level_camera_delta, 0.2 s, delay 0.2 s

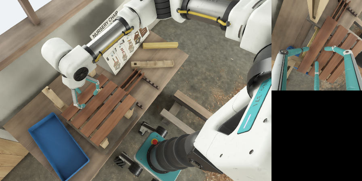R -163 738 284, 9 99 -6, 79 -11 -60, 66, tips 0 -39 199, 34 20 199, -34 20 200. Base. Camera 966, 7 92 40, 100 -8 0

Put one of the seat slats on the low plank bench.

R499509501500500501501t500500500i500500500m500500500 B500500500
